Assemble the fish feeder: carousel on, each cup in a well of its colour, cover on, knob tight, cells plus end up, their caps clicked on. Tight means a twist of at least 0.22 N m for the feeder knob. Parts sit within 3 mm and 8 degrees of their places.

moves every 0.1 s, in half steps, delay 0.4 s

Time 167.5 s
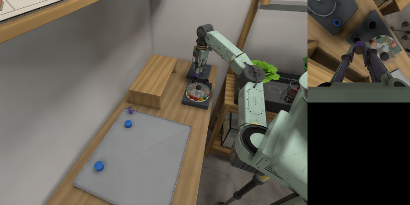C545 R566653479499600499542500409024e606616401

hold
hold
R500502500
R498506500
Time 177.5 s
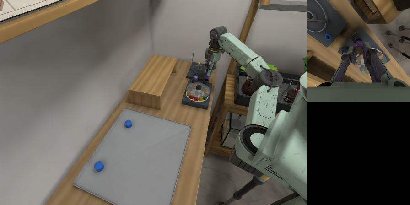C545 R584654472500600500543500409024e623617395

hold
R498502500
R498504500
R498512500
R498520500
R500526500
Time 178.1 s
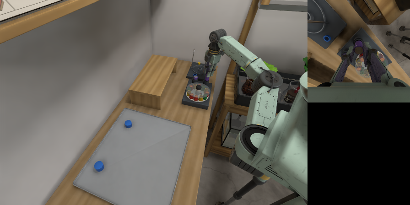C545 R584656472500600500542500409024e624619395

R500528500
R500528500
R500526500
R502520500500500502500
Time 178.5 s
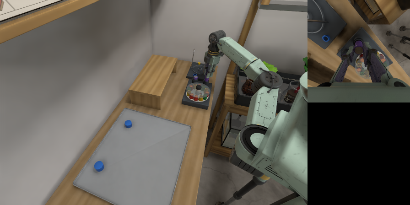C545 R583659472500600500543500409024e624621395

R502516500
R500508500
hold
hold
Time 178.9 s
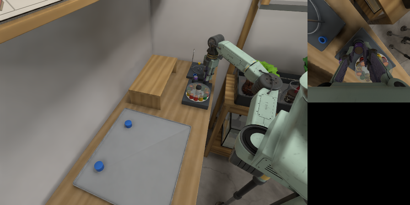C545 R583665472500600500542500409024e626623395

R500502500500500500510
hold
hold
hold
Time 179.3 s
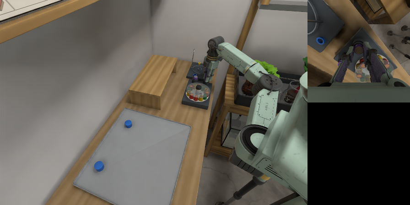C545 R584666472500600500542500409024e626624395

hold
hold
R500492500
R500476500
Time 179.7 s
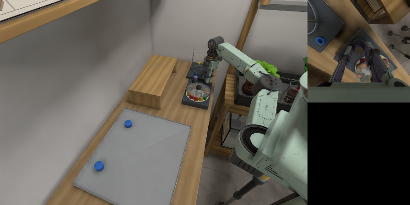C545 R584667472500600500542500409035e626624395

R493454495
R481434489
R459428474500498500520
R429438457
R403456442
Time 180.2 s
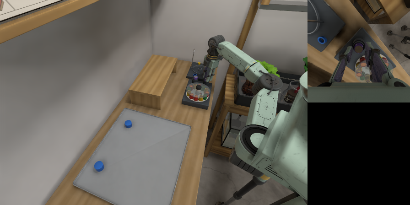C545 R583662472500600500542500409035e625622395

R390478434500498500500
R389492431498498500500e474496512
R385498431498498500500
R385500431
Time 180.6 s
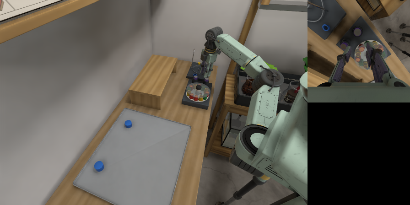C545 R573650466499600500543501410045e623616394

R387502431500498500500
R385500431
R385500431498496502500
R387500431
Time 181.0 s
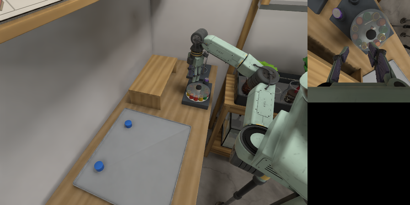C545 R550648451500600500544500410055e618614396

R389500431
R385500429500498500500e421494515
R385500429500496500500
R385502431
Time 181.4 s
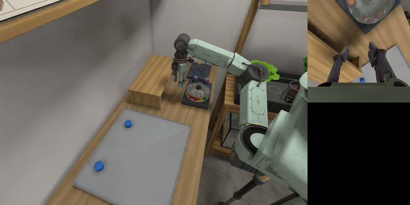C545 R524648435500600500546500411055e604610400

R388500433500498502500
R387504431500498502500
R387508431500498502500
R389518431
